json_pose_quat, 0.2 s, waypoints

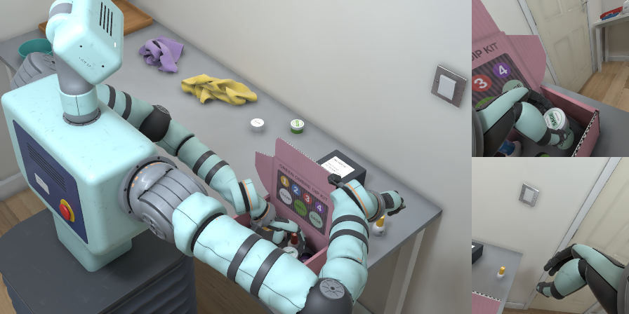R 473 -378 1054, 30 27 -91, 89 -42 17, 22, tips 12 22 105, 18 56 106, 4 57 105. L 375 -210 838, -15 -33 -93, -92 40 1, 36, tips 13 -14 104, 17 -63 105, 3 -63 105. Base. Camera -405 -879 2070, 50 56 -67, 74 -67 0
{"right": {"position": [0.473, -0.378, 1.054], "rotation": [0.029, -0.816, -0.539, -0.205], "gripper": 0.022, "thumb": [0.012, 0.022, 0.105], "index": [0.018, 0.056, 0.106], "middle": [0.004, 0.057, 0.105]}, "left": {"position": [0.375, -0.210, 0.838], "rotation": [0.156, 0.540, -0.821, 0.098], "gripper": 0.036, "thumb": [0.013, -0.014, 0.104], "index": [0.017, -0.063, 0.105], "middle": [0.003, -0.063, 0.105]}, "base": [0.000, 0.000, 0.000]}

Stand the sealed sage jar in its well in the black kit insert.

{"right": {"position": [0.473, -0.378, 1.053]}, "left": {"position": [0.376, -0.209, 0.824], "rotation": [0.154, 0.534, -0.825, 0.100], "gripper": 0.022, "thumb": [0.014, -0.029, 0.101], "index": [0.017, -0.053, 0.103], "middle": [0.003, -0.058, 0.104]}}
